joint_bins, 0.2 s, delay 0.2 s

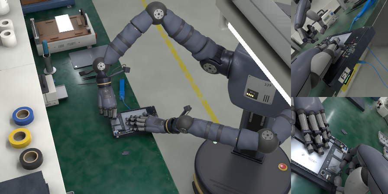R joints -14 133 -32 87 10 52 85, 438 -534 838, -1 0 -100, 77 64 -1, 9, tips 17 30 106, 18 64 108, 6 43 74, -10 40 66, -21 39 60. L joints 79 -20 -90 65 84 -31 -5, 409 -378 773, 1 -35 -94, -5 93 -35, 30, tips 56 -104 74, 26 -142 98, 5 -154 101, -17 -145 97, -40 -121 88. Torso joints 484. Camera 1495 156 2207, -63 -32 -71, -44 90 -1

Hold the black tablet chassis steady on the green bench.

125 125 129 126 127 127 127 24 128 128 128 128 128 128 128 128 128 128 128 128 128 128 128 124 128 126 126 127 130 125 74 128 128 128 128 129 129 127 128 129 128 128 128 128 128 127 128
